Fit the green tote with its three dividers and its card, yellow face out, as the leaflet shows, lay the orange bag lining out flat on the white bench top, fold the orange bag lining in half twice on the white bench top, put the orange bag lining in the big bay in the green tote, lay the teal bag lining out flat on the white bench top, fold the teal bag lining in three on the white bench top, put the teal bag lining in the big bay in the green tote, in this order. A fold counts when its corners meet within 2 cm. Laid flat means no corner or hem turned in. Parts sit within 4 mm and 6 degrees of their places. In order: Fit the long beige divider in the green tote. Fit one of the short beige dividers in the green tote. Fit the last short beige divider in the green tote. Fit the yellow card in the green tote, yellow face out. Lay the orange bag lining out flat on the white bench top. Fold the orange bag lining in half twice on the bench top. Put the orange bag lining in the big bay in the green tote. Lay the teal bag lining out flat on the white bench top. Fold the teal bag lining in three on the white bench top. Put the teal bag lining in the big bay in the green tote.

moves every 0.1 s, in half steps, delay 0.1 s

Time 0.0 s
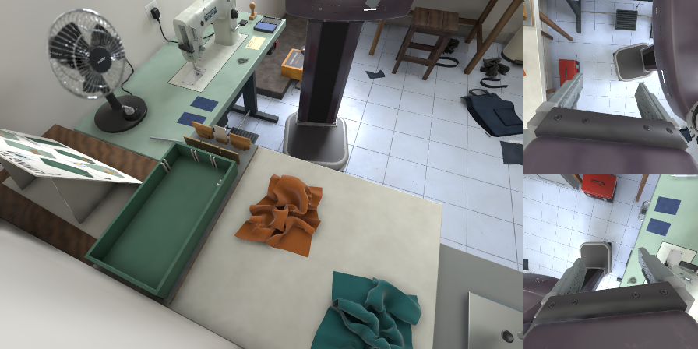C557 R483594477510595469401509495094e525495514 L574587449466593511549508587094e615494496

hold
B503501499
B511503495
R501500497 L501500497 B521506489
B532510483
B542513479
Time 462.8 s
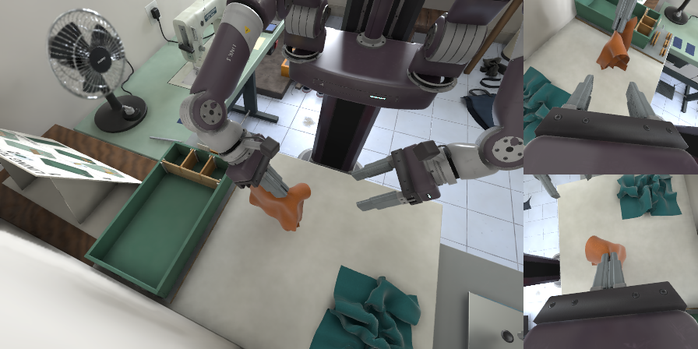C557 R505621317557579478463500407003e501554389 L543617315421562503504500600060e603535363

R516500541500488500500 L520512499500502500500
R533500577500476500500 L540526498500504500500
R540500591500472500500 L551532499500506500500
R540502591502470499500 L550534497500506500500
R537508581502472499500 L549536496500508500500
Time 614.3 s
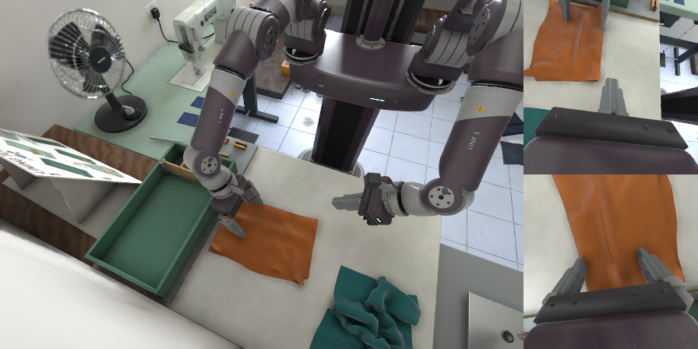C557 R485661320537591481456499410093e492570381 L536645318434569529540499592000e594561350

R502472506499504498475 L448518426500494503500
R506478513499524498500 L456516438498494504500
R507484518500548500468 L462514448497494503500
R509488524502560499500 L466516453498494501500
R511492525502564499472 L467518455498492501500
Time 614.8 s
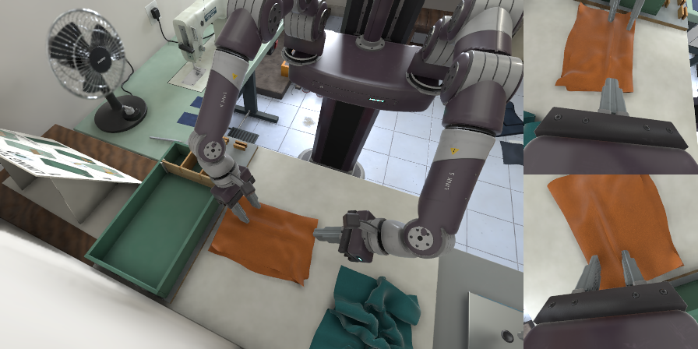C557 R486656323530591471432499426040e495560386 L524650301432568527537499593000e588576341

R509496526502564499500 L467518455500492503500
R509498526500562500489 L465518456
R507510523500550500500 L473528465498496501500
R504522517502534499500 L484538477497496503500
R503526510502518499500 L491534489
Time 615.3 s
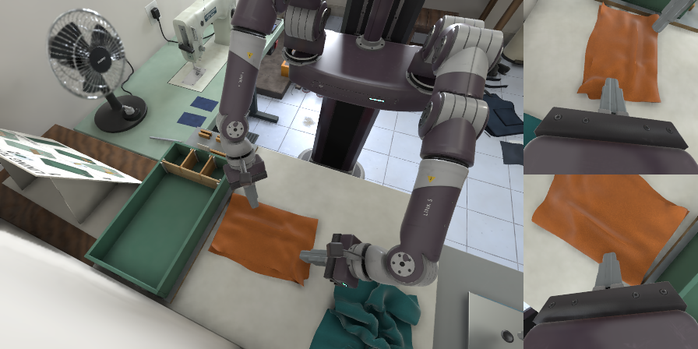C557 R488658329514591460406500467000e501553392 L517656292431568525533499594000e584593336

R503520503 L497524497
R501516502 L500516500
R501514502 L501516502
R501510502 L501510502
R501504502
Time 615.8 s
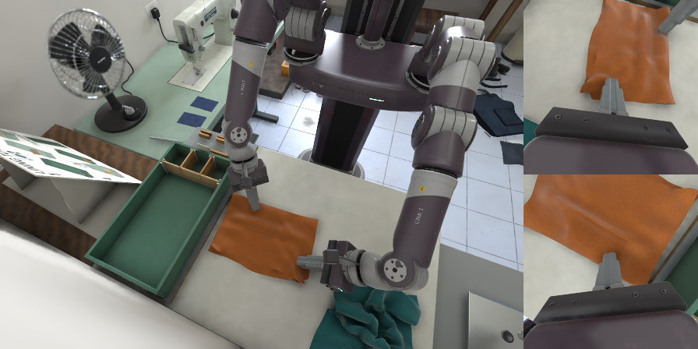C557 R488663329513591460405500470000e501556391 L516661291430567524533501595000e584597336

hold
hold
R522504520499500498500 L522506520
R543504539497500500500 L545506538
R554506549496498498500 L558506553
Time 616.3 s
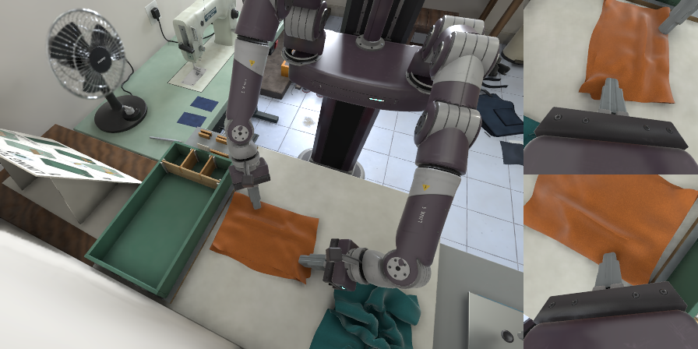C557 R491663332513590458405499470000e503555394 L520661294429567523532501595000e586591337

R551506546496496498500 L559506555503498497500
R543506539497494497500 L556506555503498497500
R535506533497492497500 L554506554503496497500
R528506526497488497500 L551506554500492497500
R518506521497484497500 L548506557500490497500
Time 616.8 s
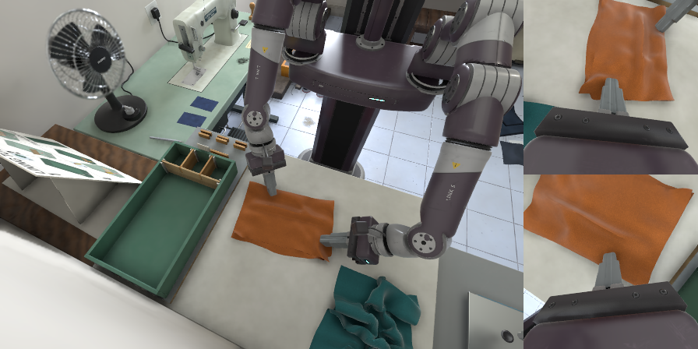C557 R501662341516588455407499464000e509554402 L534661306428566519527501596000e593576344

R509506514497480497500 L543506558503488497500
R502506506497476497500 L540506557503484497500
R495506494497474497500 L533506561503480497500
R487506482496470495500 L528504565503478497500
R480506467496466495500 L518504565502476499500
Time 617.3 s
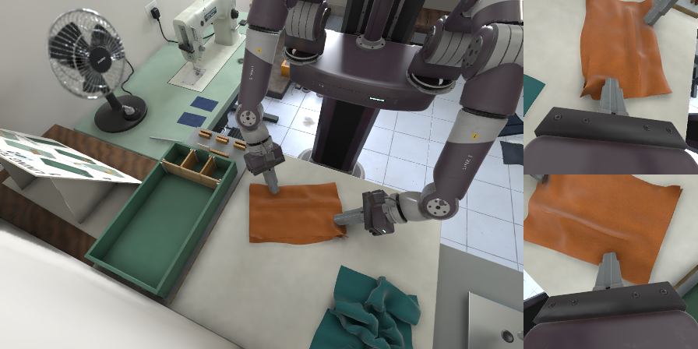C557 R501662340528586457416499445000e504557400 L544661321426567507510501599000e599566354

R477506457496464495500 L507506564502474499500
R480506449497464497500 L497506562502472499500
R485506445497464500500 L490506563502470499500
R491506440497462500500 L482506559502470499500
R497506437499462498500 L474506556502472499500e478488552
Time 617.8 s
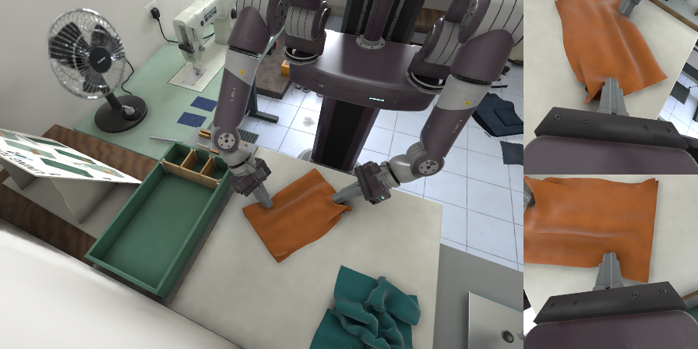C557 R496662327543584467439500421000e497566389 L543661335426566487484501599000e598561371

R504506436500462500500e492564450 L467506551502472499500e467484538
R507508440498466501500e497566453 L468506545502472499500e465486532
R506508464498478501500e500546472 L480506530502482499500e477494522
R504508486e501520489 Le491500508
Re500508497
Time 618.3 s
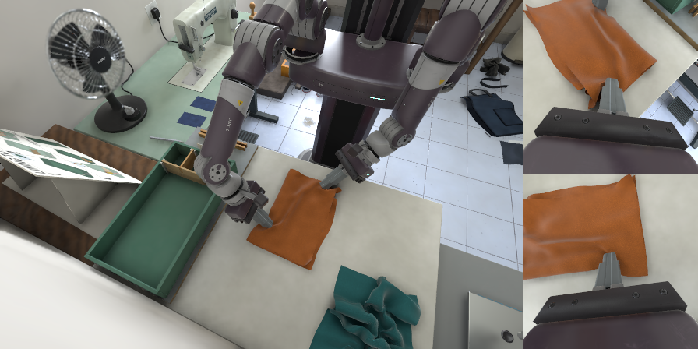C557 R497662316550584478459500409000e495578380 L537661344430567473465501594000e593558378

L501506504
hold
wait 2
R504482502e502506499 L501480507e498478501
R505458506500500500510 L501456507503502497510
R509446524499500498508 L502448499502514499508
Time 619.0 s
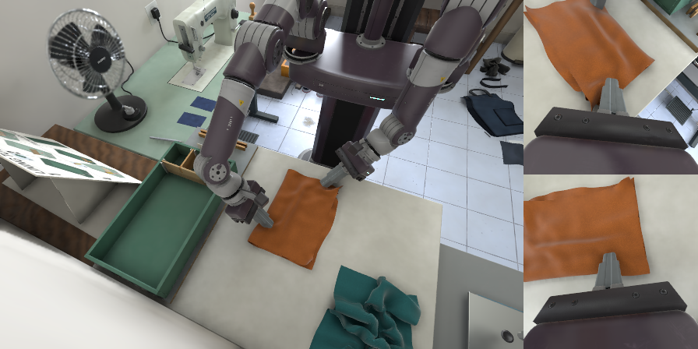C557 R497658315550584478459500409000e496576382 L537657344430567475466500594009e593553379

R516454547499500496516 L509458495500530497507
R520464564498500494500 L514466486500544497500
R525472576496498493514 L518474477502552496514
R524474582498498491500 L519480476500554494500
R526474583498498491510 L522480476500556494510
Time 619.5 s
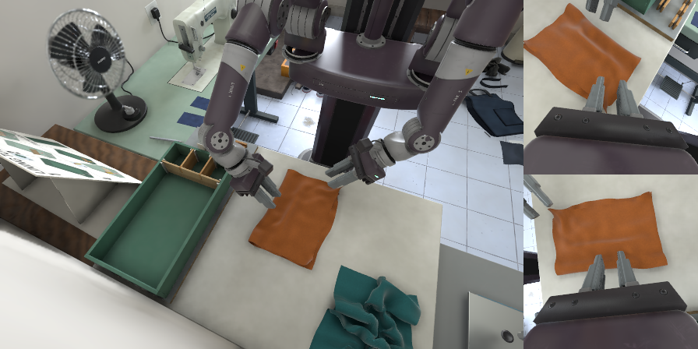C557 R502650332554581475459499409026e499561393 L540648340428570502503501600025e596547368

R527474585497498490500 L523478478500556494500
R526476580498498491500 L524482479500552494500
R515484552500500494500 L517488486500532497500
L506496495
L500500500500502500500
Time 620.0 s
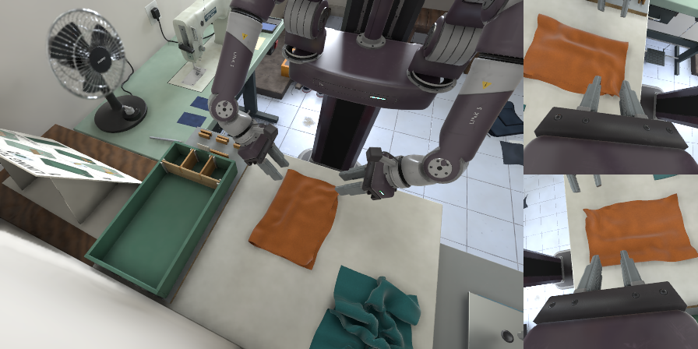C557 R507645346558577473458499409036e501553403 L544645336435572526537500593035e596547359

R501500502502498499500
hold
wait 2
R500498503
R498496501
hold
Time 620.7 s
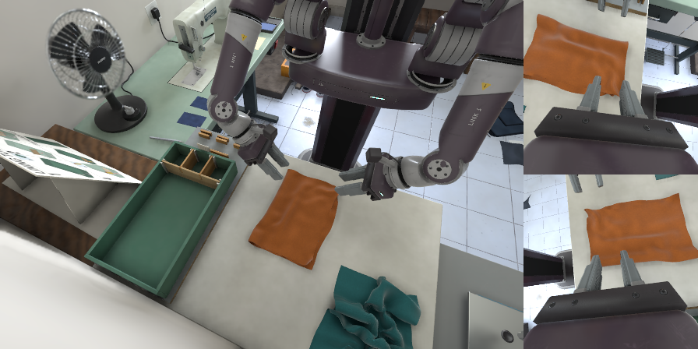C557 R507645347558577474459500409036e501553403 L544645336436572526537500593035e596547358

hold
hold
R523512518494500500500 L493512519497502503500
R544526534492500499500 L484524537494504505500
R553532541489500499500 L482530547494504508500
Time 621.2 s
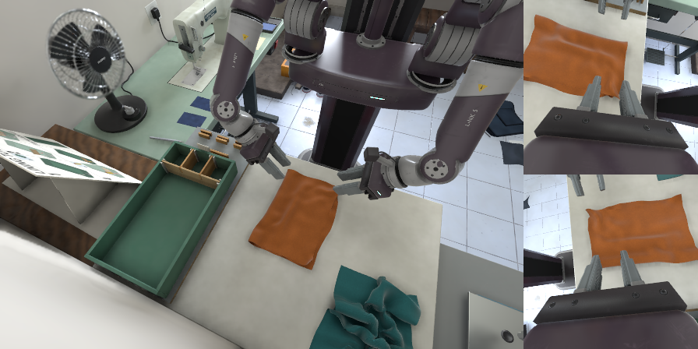C557 R511648349559576472459497409036e503553405 L542648339435571525539502592035e595549359

R548534538489498499500 L484532543494504508500
R536544527490498501500 L489542530494502505500
R520552514493500501500e495524488 L494548518495502504500
R509544508496500501500e490522482 L498540510
R503528503 L500526503498500501500
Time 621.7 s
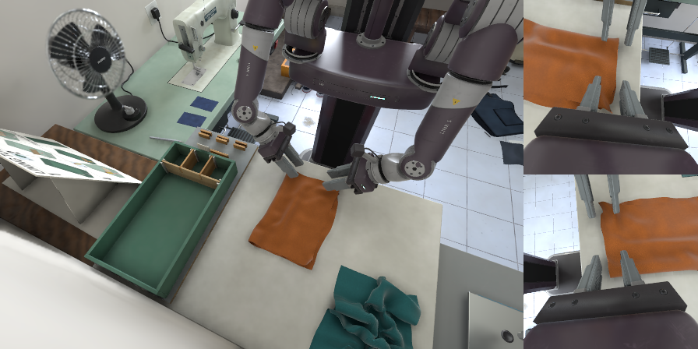C557 R519659355559574466460490409036e504558405 L539659346432569524541508591035e592556359

R500518503 L501518502
R501516502 L503514503
L503510503
R503510503
hold
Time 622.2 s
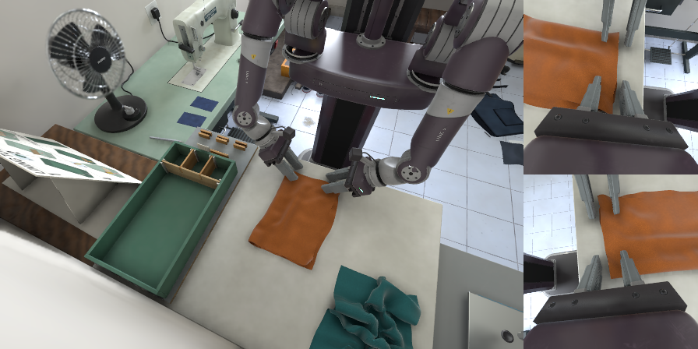C557 R519662355559573466460490409035e503560404 L539661346431569524540509591035e592559358

hold
R501508502 L501506502
R501506502501500502495 L501504502499500498495
R502506499500500503500 L500504500
R498506494495500504496 L500504497497500500491
R499506493 L496504493496500501500
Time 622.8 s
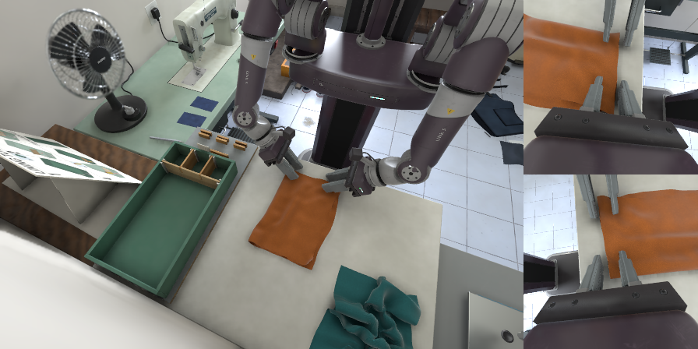C557 R519662356559574466460490409027e503560404 L539661346432569524540509591027e592559358

R497506490495500504496 L495504491496500501496
L497504490494500500500
R497506490497502503500 L495504491
L495504491
R497504490500500500496 L495504491502500499496
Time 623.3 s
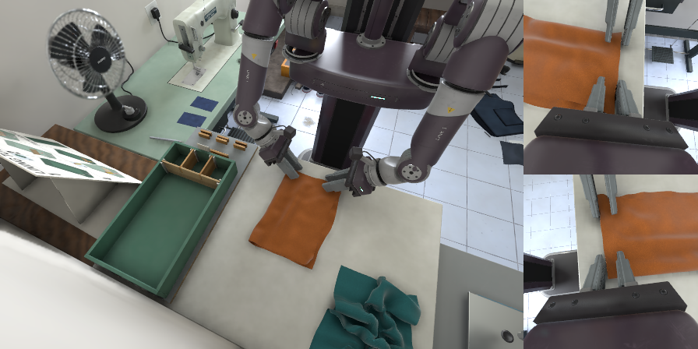C557 R519662356558573465460488409024e503560404 L539661346431569522541511591023e592559358

R497502487512500495500 L495502491513498494500
R497500487525500489500 L495498491527498488500
R498498491531500487500 L498498494532500486500
R500498497534500487497 L499498496534500484497
R499498498535500486500 L499496496534500484500
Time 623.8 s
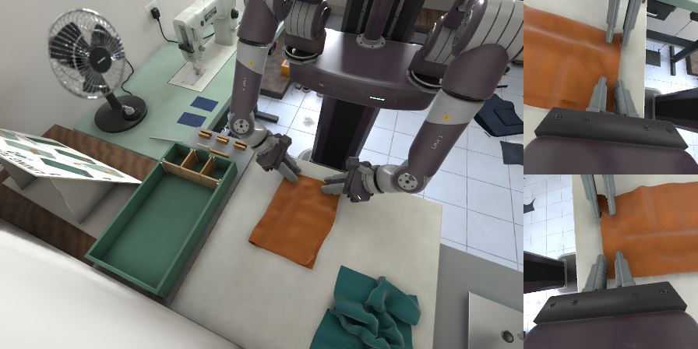C557 R518661353564574478460508409017e500562397 L538661344437569535540491591017e589561352

R499498498534500487500 L500498497533500483500
R500500500522500492500 L502500499522500489500
hold
hold
hold
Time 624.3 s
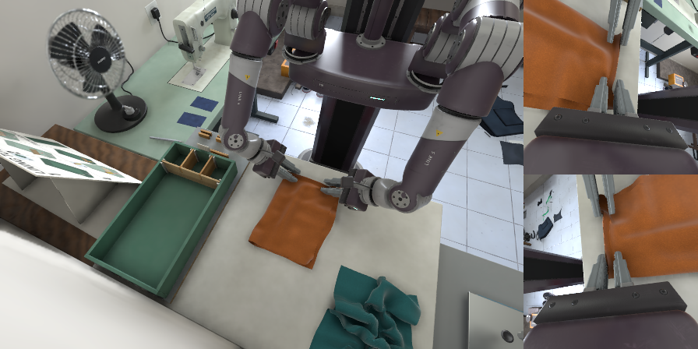C557 R518661352570571492462528412017e498564393 L538660343443566548539470587016e588564348

R501504502491500505495 L501504502490500503496
R500506500476500509492 L500506500476500509492
R502506499459502516500 L498506501457500518500
R500506497450502521492 L499504498448500523495
R499504498466500518500 L500504500465500514500
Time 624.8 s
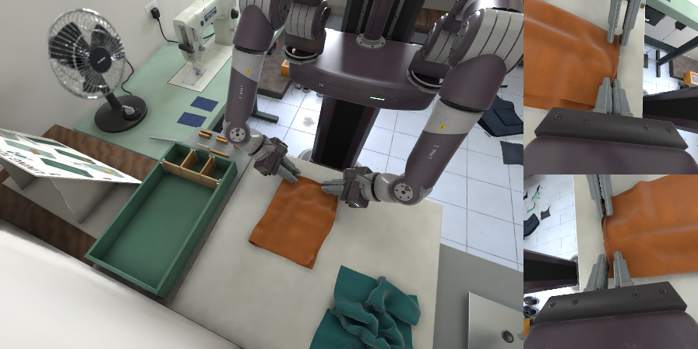C557 R518661352564573476460505409017e501561399 L538661343436569533540493591002e590560354

R499502498488500507500 L502502499
R499500498501500502495 L500500497
R499498498 L500500497502500499500
hold
R500500503500500500500
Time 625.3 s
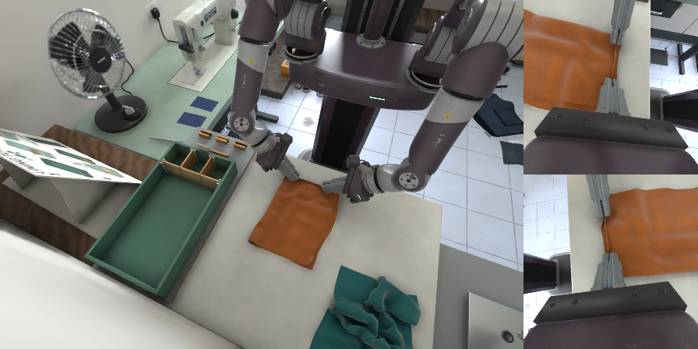C557 R517661351560574469460494409002e502560401 L537661342433569527540504591002e591559355

hold
hold
R499482498504500499500 L500480494502500499500
R495464491509500498500 L497462487505500496500
R488448479 L492448475
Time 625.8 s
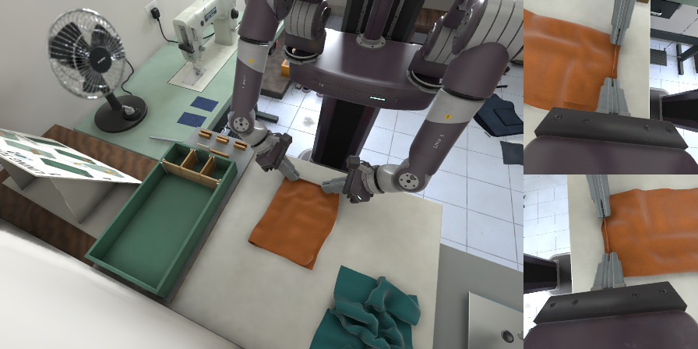C557 R517659351560574470459496409002e502558401 L537658341433569527540503591002e591557356

R483442467504500499500 L486444468
R479440460 L483440462
R477444457 L481442459
R474448454499502498500 L479448453500502500500
R473454452 L476456450
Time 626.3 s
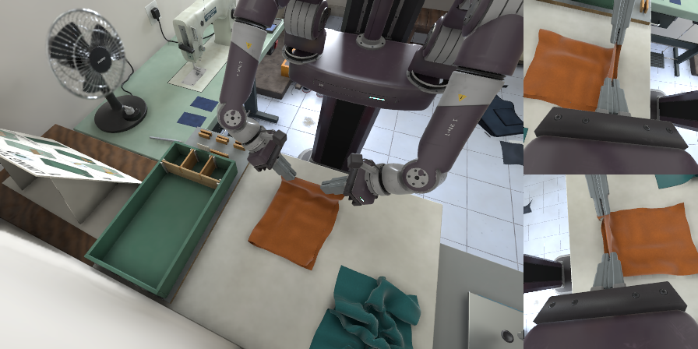C557 R512645341561574472460499409002e501553399 L533644332434570529541501591002e590551355

R472460448 L475462445
R473466452500502500500 L476468450
R483478470 L486480468
R492492491
L503496500
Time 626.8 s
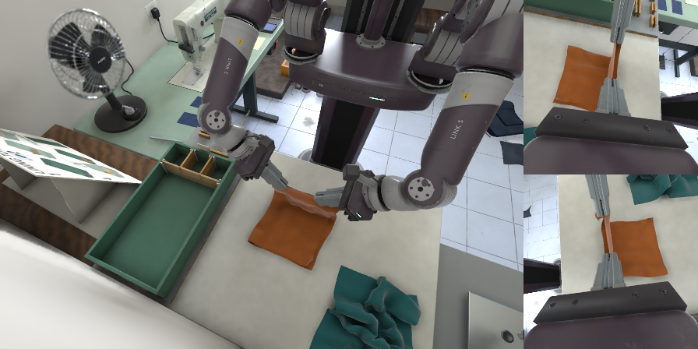C557 R506637330561574472458500409002e499554395 L527637321435570530542500591002e589552352

hold
hold
R498498501
hold
R500498503
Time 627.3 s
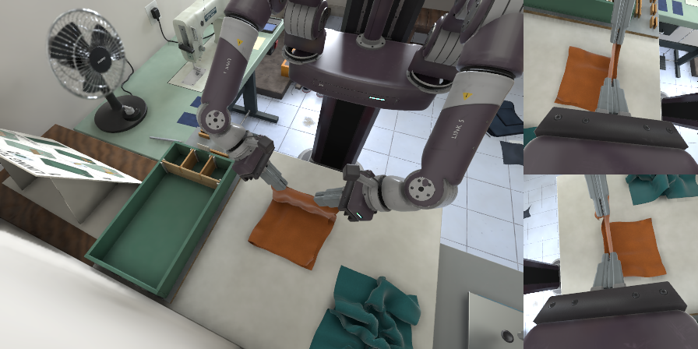C557 R506637330561574471458499409002e499554395 L527636321434570529542501591002e589552352

R498500501 L503500500
R488514479 L491514476500502500500
R472532448 L476532447
R463548432498502501500 L468550428
R463556432498504501500 L468558428498500501500
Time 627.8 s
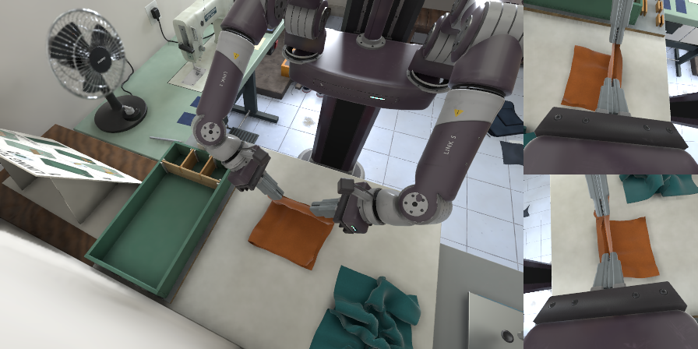C557 R502643321561574472459500409002e496563388 L522642312435570531543500590002e585563345

R468554443 L473556439
R474552454498504501500 L477552448
R479546463 L481546456
R483542467 L486542462497500500500
R489526481 L492528475
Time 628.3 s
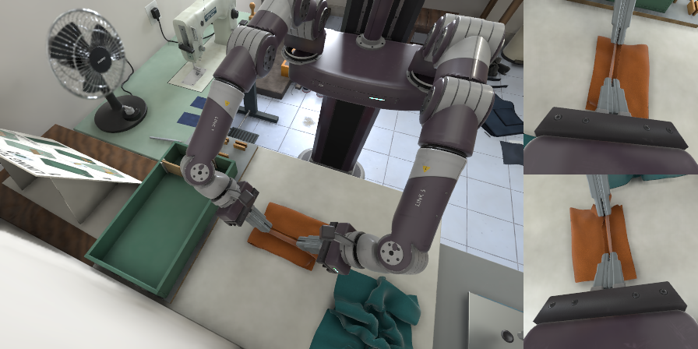C557 R495656308561574471457500410002e491583379 L516655298435570531544500590002e581586337

R495512494
L503500500
hold
hold
hold
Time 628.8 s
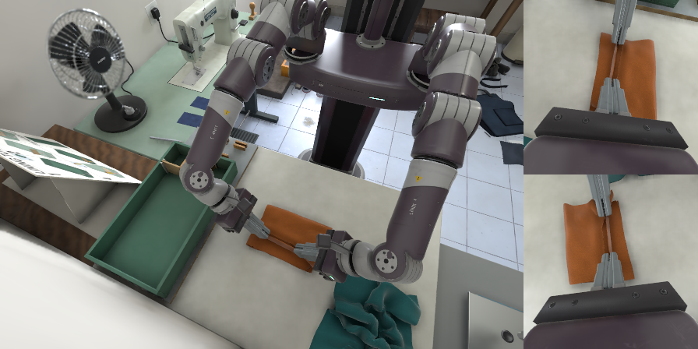C557 R495658307560574470457499410002e491585378 L515657297435570531544501590002e581589336

hold
hold
hold
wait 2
R496500498 L502500496
R494502490500502500523 L499502490500498500523
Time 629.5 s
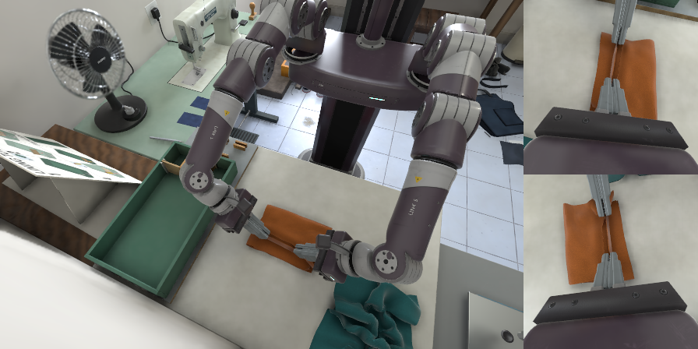C557 R494658307560574470457499410002e491586378 L515657297435570531544501590002e581590336

R490504482500508500500 L496506483500490500500
R489506475500518500513 L491506474500482500519
R486504465498530501500 L486504465498472501500
R482498460498536501500 L484498459498464501500
R486474470500532500500 L488476471497468500500
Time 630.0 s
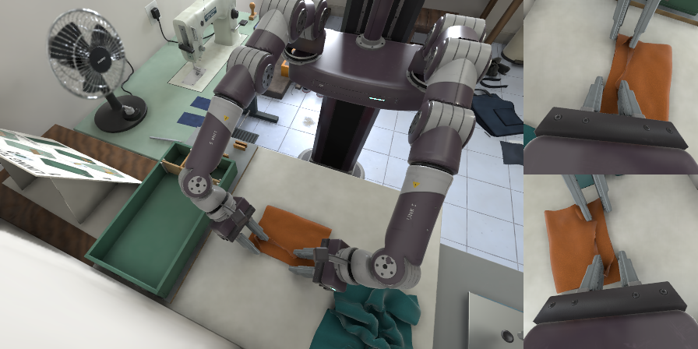C557 R490659299554574460440499420030e491588377 L512658288430569518526500597030e581593336

R492454491500522500490 L502456490499478498491
R500448531501504504500 L528448521500496500500
R507456567504488507481 L554454549500512500490
R511460588506478508500 L568460565500520500500
R512464595506476508489 L575466573502522499489
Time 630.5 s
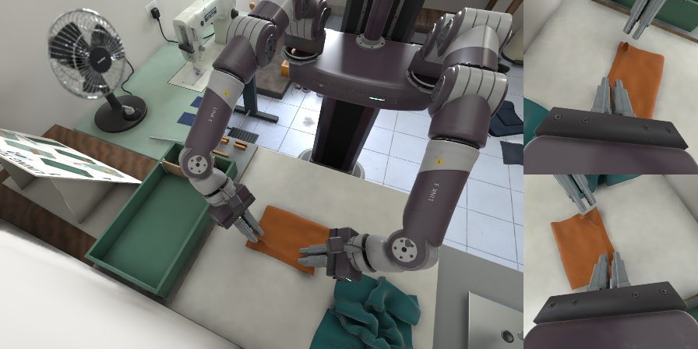C557 R490648308550577460439498421011e493571383 L520648294430570516524501597011e585573340

R511466598508476506500 L577468573504522499500
R510470593508478506500 L572470570504522499500
R507480562507484505500 L546480545502516499500
L518492519
hold
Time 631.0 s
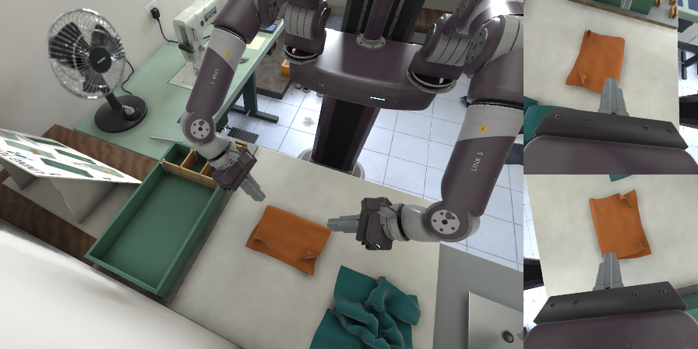C557 R493642326551581471451499413000e494559391 L534642307433570526536501593000e592561344

L500500500
hold
hold
R502496506
L503496503
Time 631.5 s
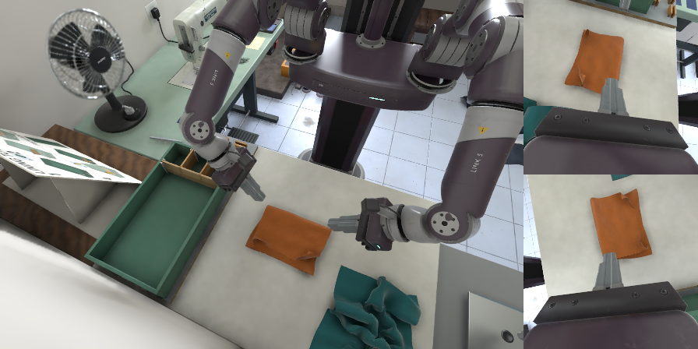C557 R493643326552581472452500412000e494559391 L534642307433570527537500593000e592561344

hold
hold
hold
R519510476500504500500 L481506495499478490500
R536522449500510500500 L461512488498454479500
R542528438500512500500 L455514483498444473500
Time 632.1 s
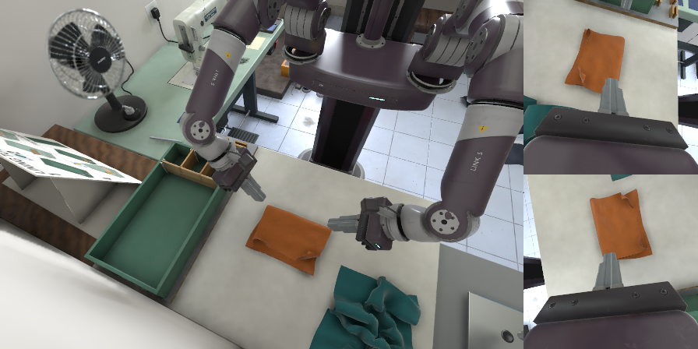C557 R495644322551581471450500413000e496561388 L531643306435573520527498596000e589558347

R540532442498512501500 L456514482498442473500
R529538460 L457514484498442473500
R516544479 L459514485497444474500
R507544489 L463518487495452478500
R505544493499502498500 L471524490496462483500
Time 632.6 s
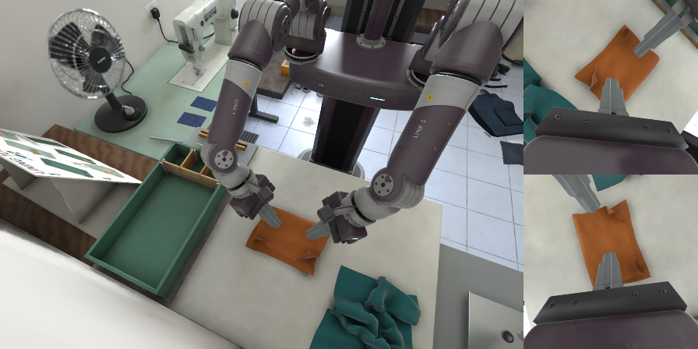C557 R502654311549581468445500416000e499571382 L520648302452587491477498597000e578555353

R503536497 L484534493497476490500
R501528502 L496544495
R503514503 L503540495
L508528491
L510516484
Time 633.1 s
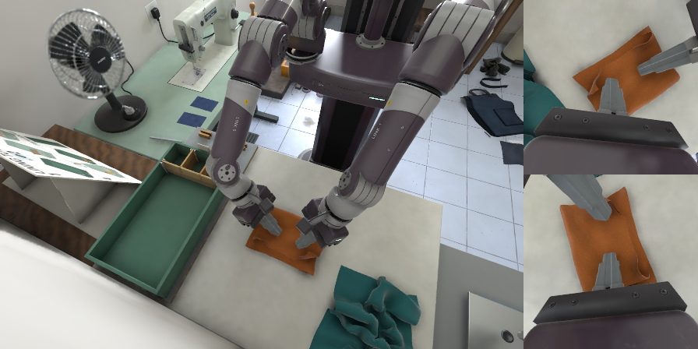C557 R502661310549581467444500417000e498575380 L517658300460590483464501593000e573561351

L510508478500500500500
L511502475
L510502478
L508506488
L505510496
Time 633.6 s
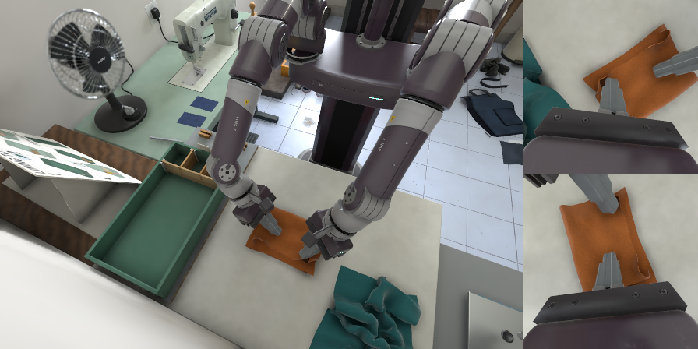C557 R502662310549581467444500417000e498575380 L520660294460590484464501593000e574565348

L501508502
hold
hold
hold
L500496500
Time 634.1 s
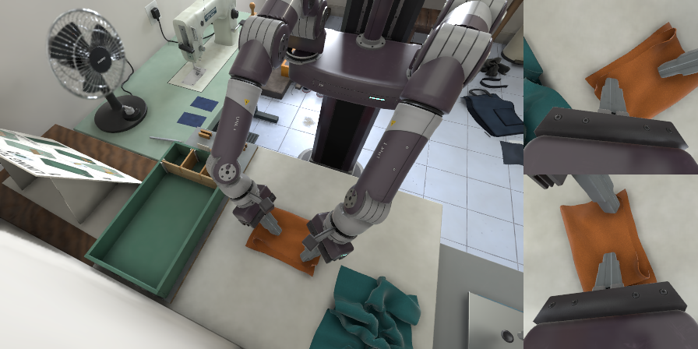C557 R502662310549581467444500417000e498575380 L520661294459590483464501593000e574565348

L499492496
L502494490
L505498488
L505504493
L502506499
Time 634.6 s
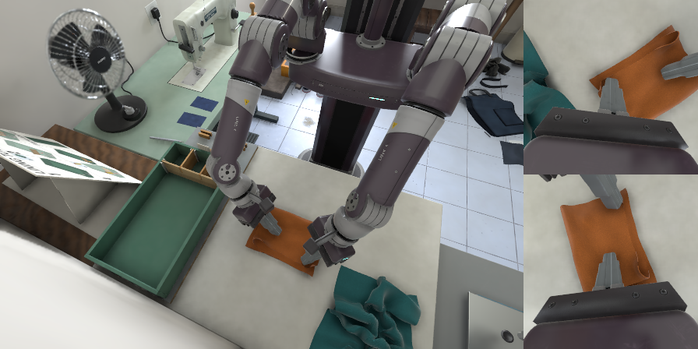C557 R502662310549581467444500417000e498575380 L520661292460590483464501593000e575566347

L501504502
L501504502497500500513
L505502496489500496500
L505502493484500493508
L505502493
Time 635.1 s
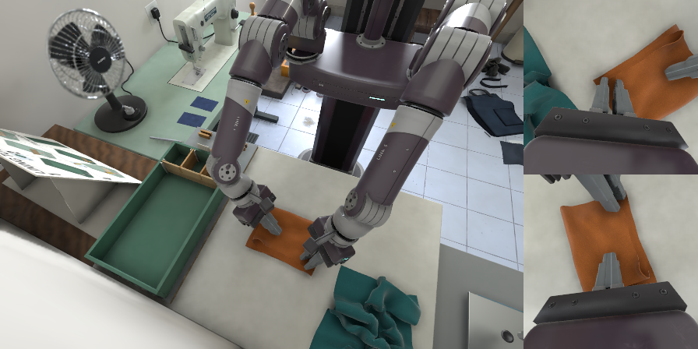C557 R502661310549581467444500417000e498575380 L520661291461589477464508593017e574566348

L505504496500500500504
L505504496508500504500
L505506496511500504504
L505504496510500502500
L505504496507500502497
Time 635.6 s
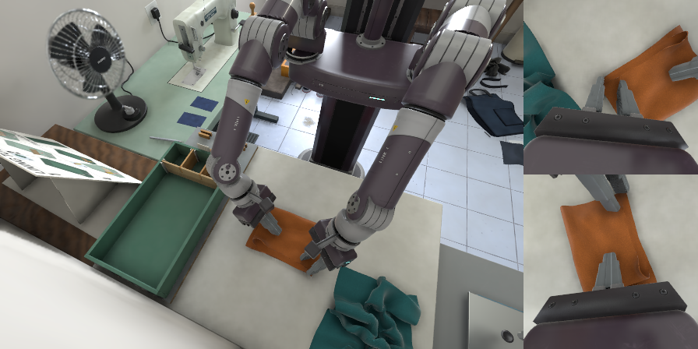C557 R502662310549581467444500417000e498575380 L521661289460590482464502593026e575567346

hold
hold
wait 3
L500502500500500500505
L500500500500500500514
L500500500
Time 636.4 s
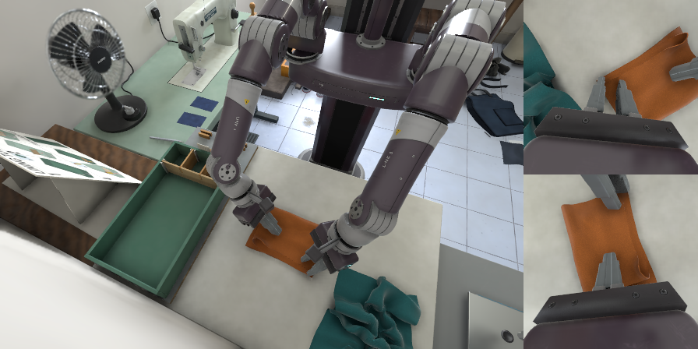C557 R502662310549581467444500417000e498575380 L521661289459590484464501593037e575568345

hold
L501500502500500500500
L500502500501500502500
L500504500503500500500
L501506502503500500496
hold
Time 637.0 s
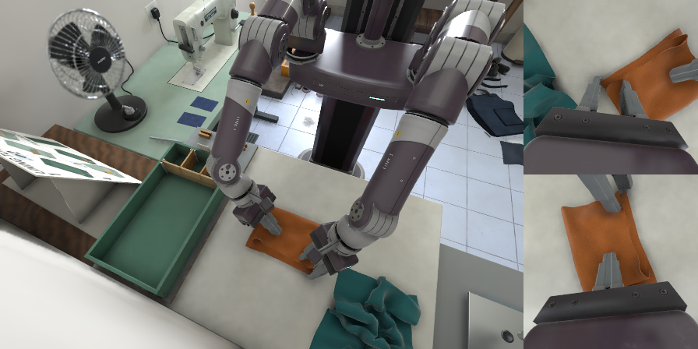C557 R502661310549581467444500417000e498575380 L521661288459590485464499593037e575569344

L501504504501500502496
L500504506
L500504506500500500497
L499504508
hold
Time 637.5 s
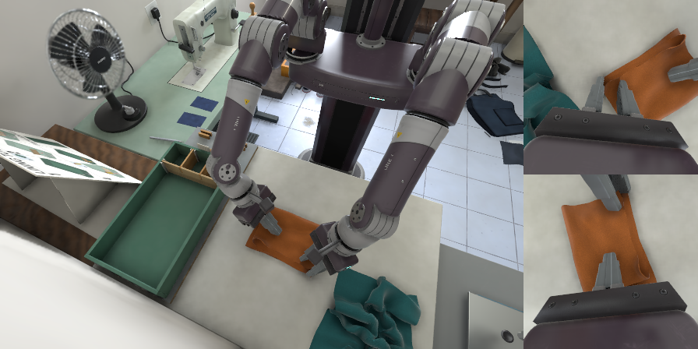C557 R502662310549581467444500417000e498575380 L521661289458590486464498593026e575569345

L500506506
hold
hold
R501498502 L501502502499500498508
R501492502 L503498497495500497510
R501476502e502490506 L503484497
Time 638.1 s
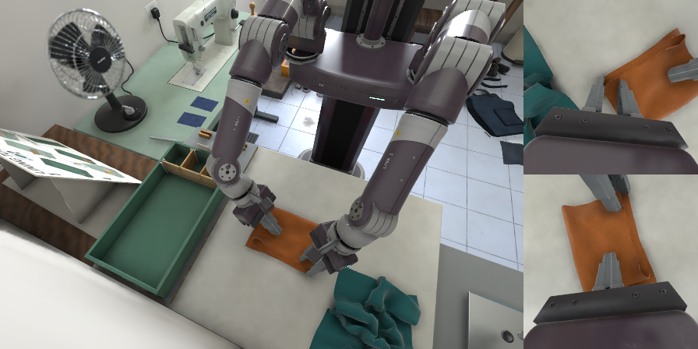C557 R502661310549581467444500417000e498575380 L521661289459590484464500593036e575568345

R500460503e503482510 L505466503497502500500
R493456514500498500500 L513458512500514506500
R485460523500496500500 L522460526501528510500
R480468530500494500500 L527466535500538516500
R476472533500492500500 L531468540500542518500
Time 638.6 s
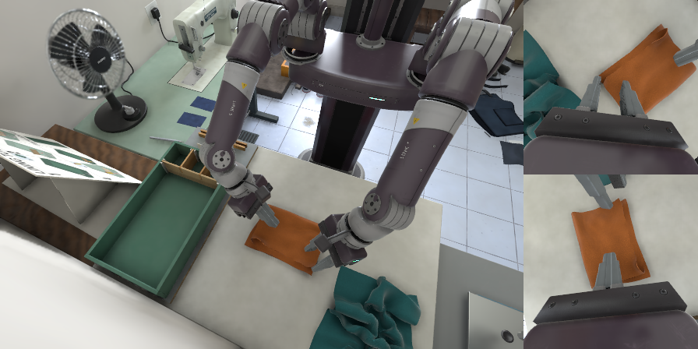C557 R499652314550581468446500416000e498568384 L524653293451587490480500598036e581561347

R473472533500492500500 L532468541501544520500
R473470533500494500500 L533468543503546519500
R474470535501494502500 L535468544501546517500
R477472532501494502500 L533470540501542517500
R487482522 L522480526502528512500
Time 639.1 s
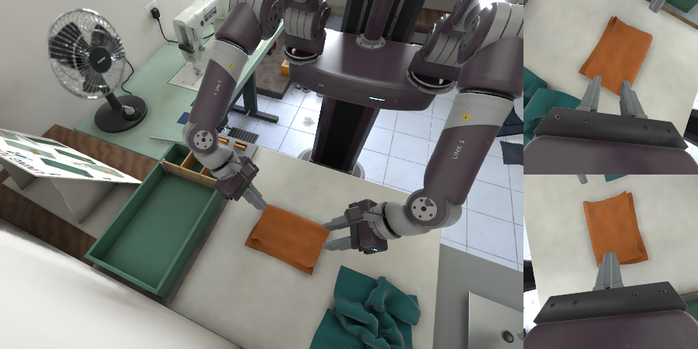C557 R492644323551581471451499413000e494562390 L533645303438578512519500598036e590557347

hold
hold
hold
L501498504
hold
